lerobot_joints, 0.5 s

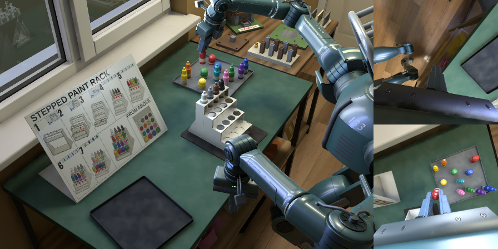R joints 122 72 -105 90 85 -96 57, 479 -484 975, 24 -19 -95, -66 -76 -1, 16. L joints 113 42 -107 108 -74 84 -43, 429 163 883, 0 0 -100, 96 -27 0, 0. Torso joints 253. Base. Camera 564 838 1766, -1 -75 -66, -100 2 0
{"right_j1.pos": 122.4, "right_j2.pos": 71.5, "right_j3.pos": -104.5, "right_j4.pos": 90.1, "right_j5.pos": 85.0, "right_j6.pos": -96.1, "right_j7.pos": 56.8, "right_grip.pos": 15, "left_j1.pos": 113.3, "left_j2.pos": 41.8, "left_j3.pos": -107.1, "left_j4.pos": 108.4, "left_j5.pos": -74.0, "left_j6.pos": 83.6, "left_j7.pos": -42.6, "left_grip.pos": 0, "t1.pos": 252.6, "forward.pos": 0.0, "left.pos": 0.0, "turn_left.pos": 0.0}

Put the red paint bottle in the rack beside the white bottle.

{"right_j1.pos": 125.8, "right_j2.pos": 61.3, "right_j3.pos": -100.7, "right_j4.pos": 99.4, "right_j5.pos": 92.9, "right_j6.pos": -103.2, "right_j7.pos": 76.0, "right_grip.pos": 0, "left_j1.pos": 113.4, "left_j2.pos": 41.8, "left_j3.pos": -107.0, "left_j4.pos": 108.5, "left_j5.pos": -74.0, "left_j6.pos": 83.7, "left_j7.pos": -42.6, "left_grip.pos": 0, "t1.pos": 252.2, "forward.pos": -0.1, "left.pos": -0.1, "turn_left.pos": 0.0}
